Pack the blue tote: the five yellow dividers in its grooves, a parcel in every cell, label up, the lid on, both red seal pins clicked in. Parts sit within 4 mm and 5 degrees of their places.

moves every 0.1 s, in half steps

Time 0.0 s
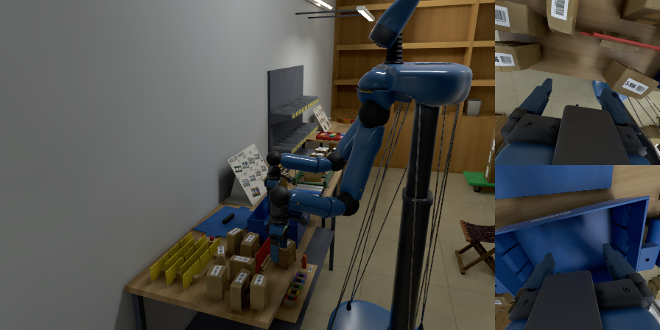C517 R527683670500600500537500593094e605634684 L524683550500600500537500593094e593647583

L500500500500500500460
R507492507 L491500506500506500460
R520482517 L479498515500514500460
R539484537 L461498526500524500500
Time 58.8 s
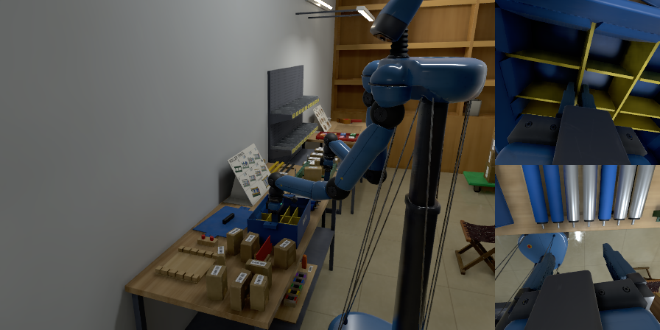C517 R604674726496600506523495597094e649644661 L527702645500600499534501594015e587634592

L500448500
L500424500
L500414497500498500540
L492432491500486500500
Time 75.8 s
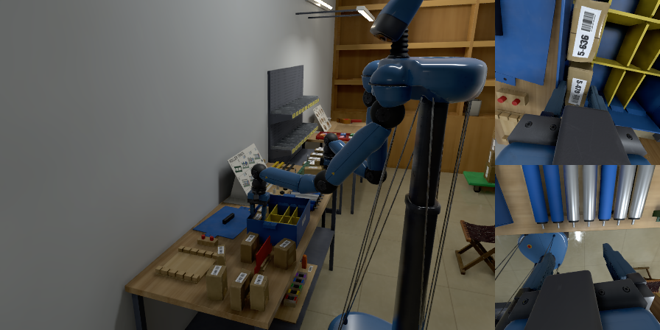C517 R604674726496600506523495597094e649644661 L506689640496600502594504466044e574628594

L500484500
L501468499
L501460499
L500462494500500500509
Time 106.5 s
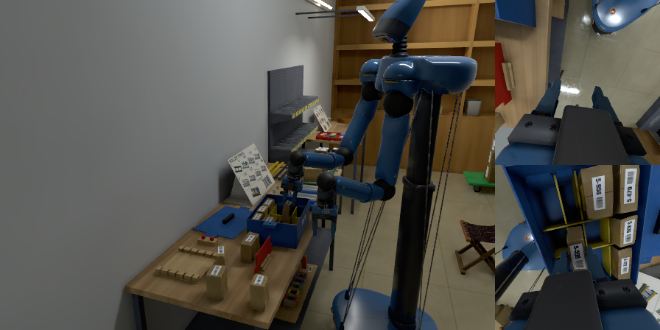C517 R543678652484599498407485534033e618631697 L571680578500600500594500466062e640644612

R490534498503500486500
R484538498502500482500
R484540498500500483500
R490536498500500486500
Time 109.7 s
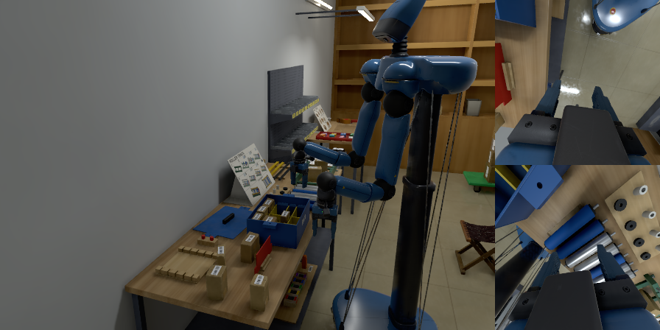C517 R566680726500600500438500578073e643643724 L571680578500600500594500466062e640644612

R538500602500522500500
R535500602500522500500
R537500604503522500500
R537500604503522500500
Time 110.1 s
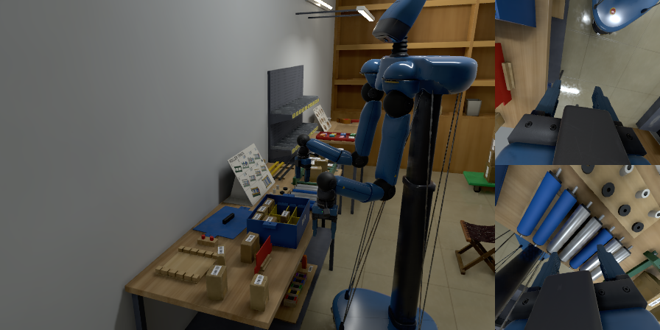C517 R575680749499600500452500588073e648644726 L571680578500600500594500466062e640644612

R535500602501522499500
R535500602501520499500
R535500605501520499500
R535500605501522499500
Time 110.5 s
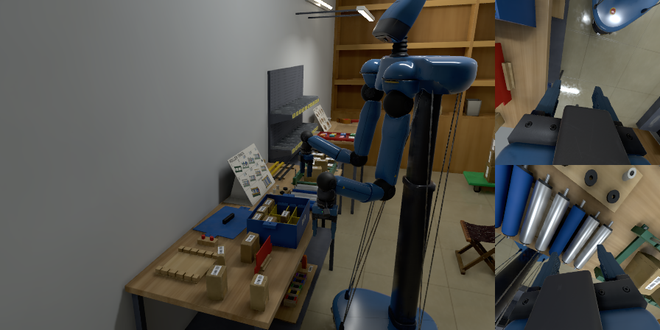C517 R582680769500600499465500594073e647644730 L571680578500600500594500466062e640644612

R537500604501522499500
R535500605503522500500
R535500605503522500500
R537500604500522500500
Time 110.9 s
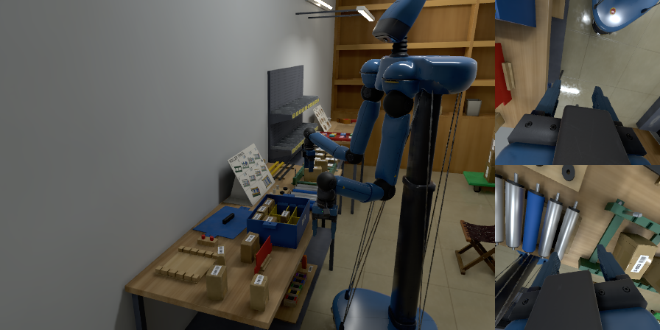C517 R591680795500600500484500599073e644642739 L571680578500600500594500466062e640644612

R535500605500522500500
R535500605501522499500
R535498602501520499500
R535498602503520500500
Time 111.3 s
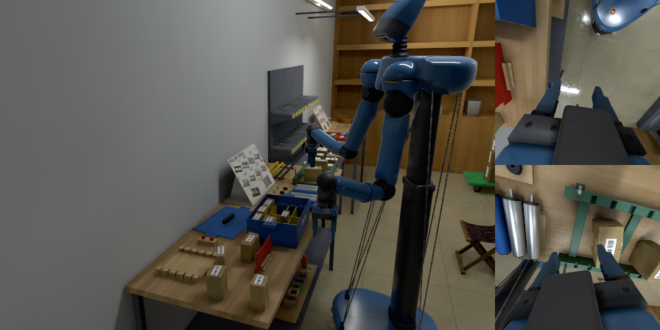C517 R599680818500600499500501600073e640638752 L571680578500600500594500466062e640644612

R532500594503520500500
R524510565501516499500
R512518536500512500500
R503514514
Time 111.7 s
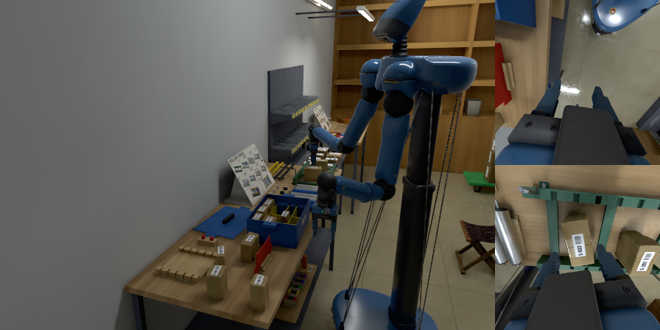C517 R604682833500600499513501599073e639634762 L571680578500600500594500466062e640644612

R500504503
hold
hold
R499516499
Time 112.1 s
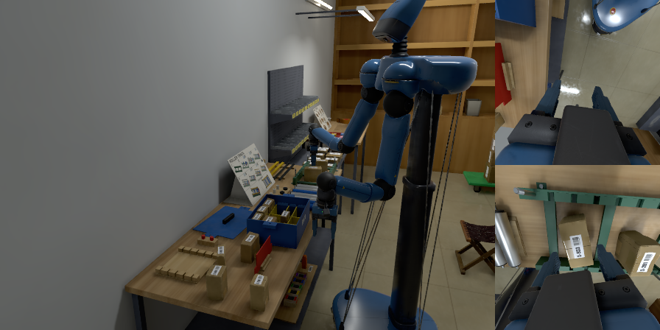C517 R604683833500600500513500599073e639634762 L571680578500600500594500466062e640644612

R497534500501498499500
R499534501
R500526500500498500500
R501520499
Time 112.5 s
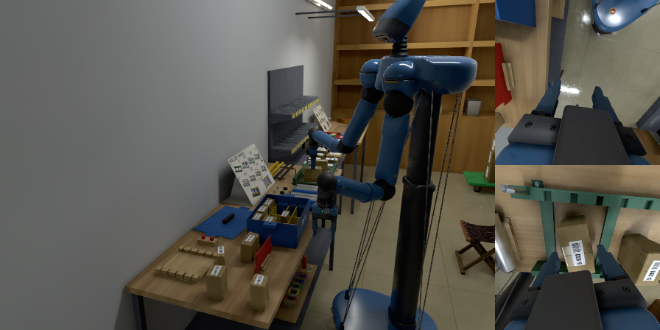C517 R604689833500600500512500599073e639634761 L571680578500600500594500466062e640644612

R500516500
R500510500
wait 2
R500500500500500500483
hold
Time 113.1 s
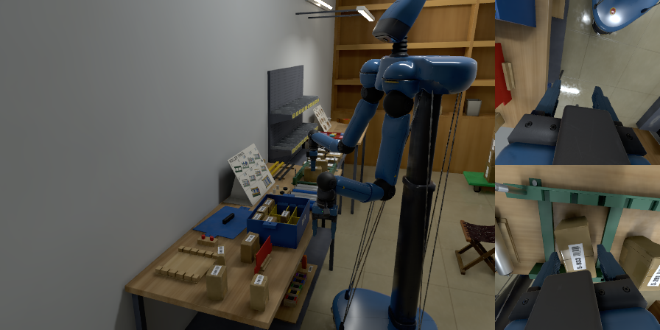C517 R604692833500600500512500599073e639634761 L571680578500600500594500466062e640644612

hold
hold
hold
hold
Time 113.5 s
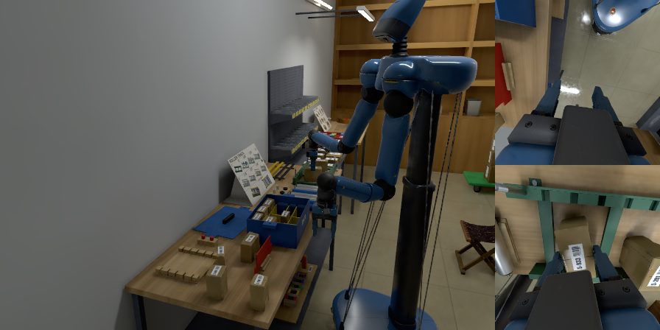C517 R604692833500600500512500599059e639634762 L571680578500600500594500466062e640644612

R500494500
R500472500
R500446500
R501418499
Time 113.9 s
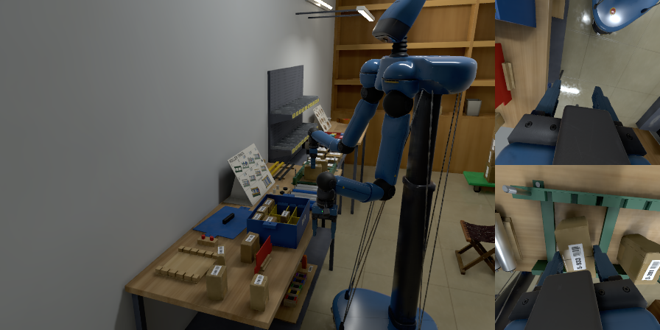C517 R604688833500600500512500599059e639634762 L571680578500600500594500466062e640644612

R501400499501500501500
R503394492511500506500
R507400482521500510500
R503422466525498512500
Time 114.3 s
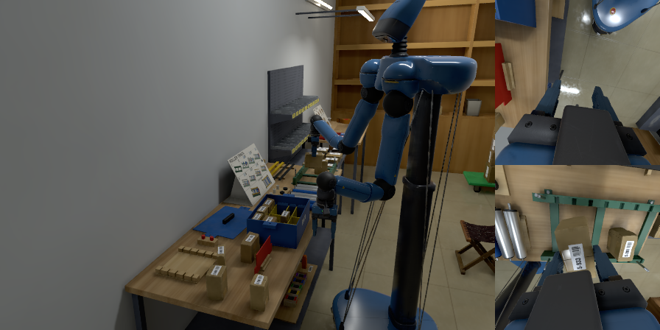C517 R605664831496600509512492599059e640635759 L571680578500600500594500466062e640644612

R495446452522492512500
R481474429515484507500
R467492412510478504500
R462500406506476503500
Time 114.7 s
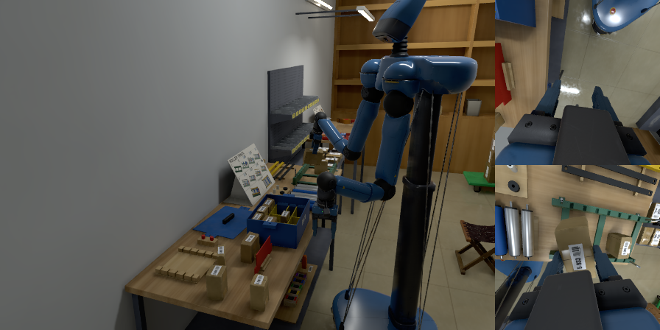C517 R601657816488597521502479598059e644641745 L571680578500600500594500466062e640644612

R460502405503476503500
R462502406501476501500
R462500406500476503500
R460500407500476503500
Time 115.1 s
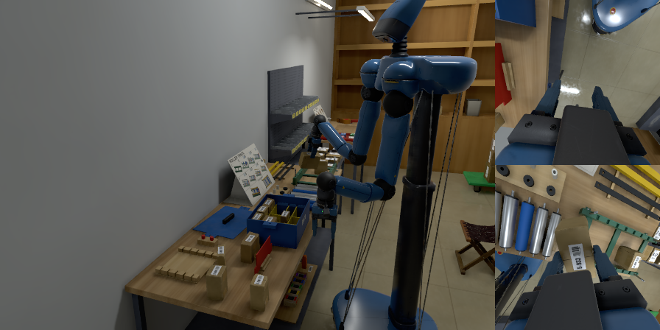C517 R592658795482596520484477596059e649644733 L571680578500600500594500466062e640644612

R460500407500476503500
R462500409499476501500
R460500410499476501500
R458498410497476503500
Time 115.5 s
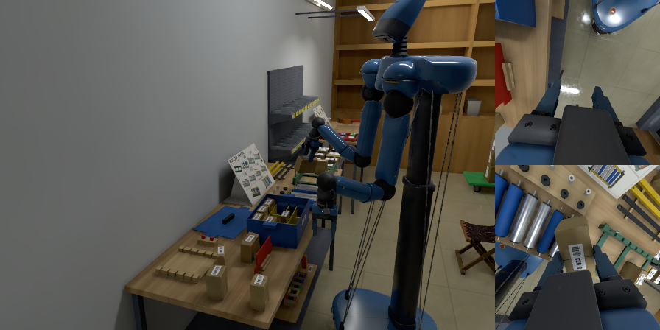C517 R584658775478596517467477592059e652644727 L571680578500600500594500466062e640644612

R459500412497474503500
R459500412497474503500
R458498410497476500500
R458498410497476500500
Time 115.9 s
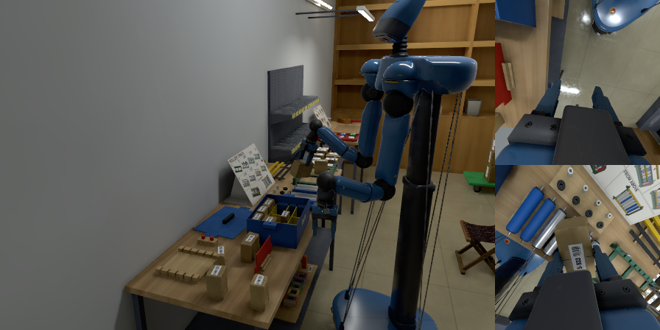C517 R575658755474596510451478584059e653644725 L571680578500600500594500466062e640644612

R456500412496476501500
R455500410497476500500
R455498410497474500500
R455498410497474500500
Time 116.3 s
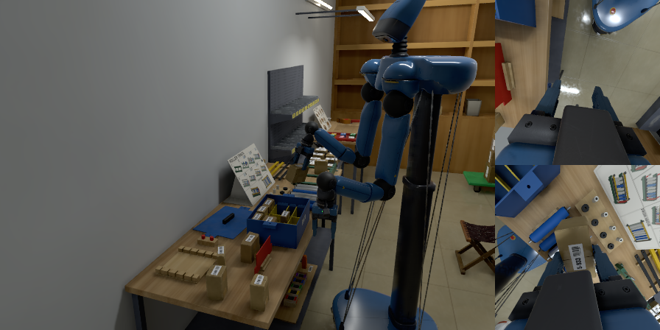C517 R566658735473596504435479573059e648644724 L571680578500600500594500466062e640644612

R455498410499476499500
R452498410499476499500
R451498409499476499500
R451498409499476496500
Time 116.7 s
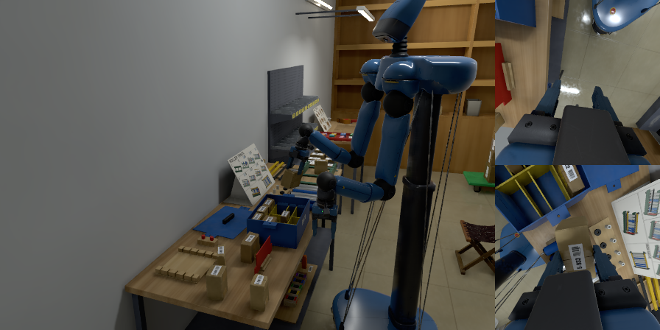C517 R556658715474597498423481560059e639643722 L571680578500600500594500466062e640644612

R452498407500476494500
R449496407502476493500
R448496406502476493500
R449496410503476492500
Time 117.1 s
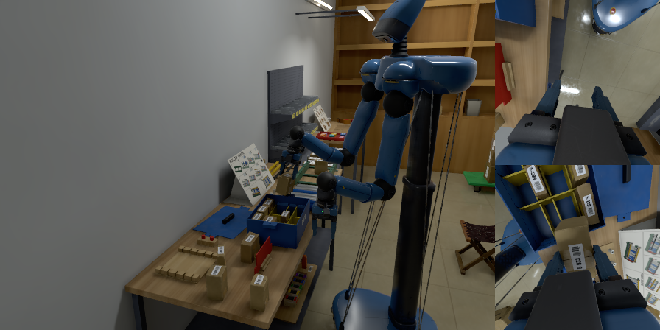C517 R545658694481598495412485545059e624638715 L571680578500600500594500466062e640644612

R453496420503480489500
R466502444503486489500
R479510470503492489500
R490506490
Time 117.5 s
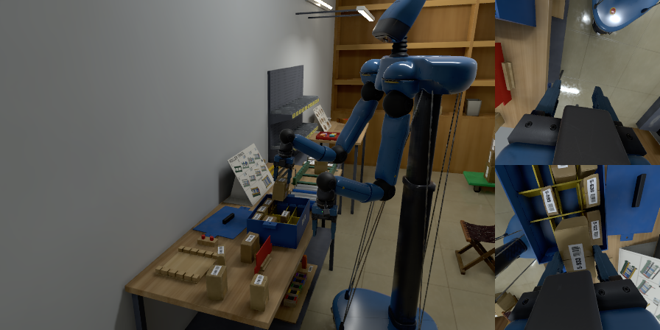C517 R537659681490599497406492534059e613631708 L571680578500600500594500466062e640644612

hold
R501498501
hold
R499502499
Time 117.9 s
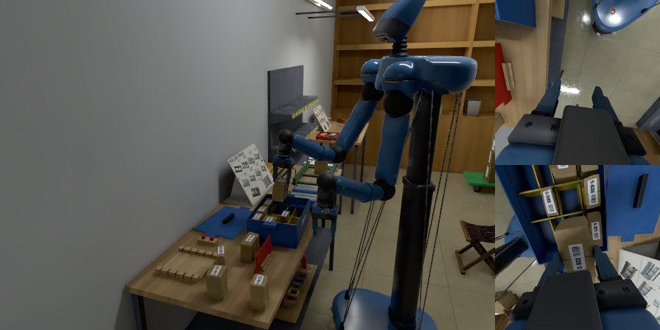C517 R537659681491599496406492534059e612631707 L571680578500600500594500466062e640644612

R497522497504500499500
R496544496507500496500
R497556494509500497500
R499554496507502499500
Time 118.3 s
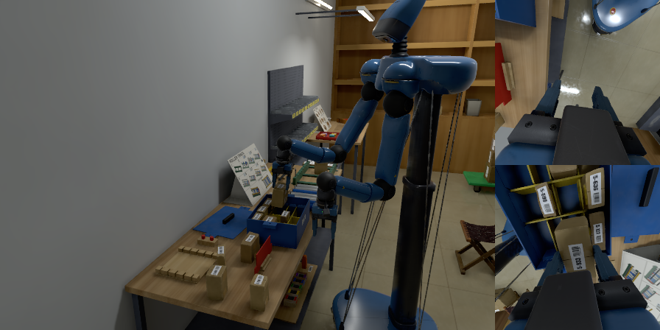C517 R536668680493600501406493533059e613631706 L571680578500600500594500466062e640644612

R501544499504502501500
R503530500
R506516500
R506508500
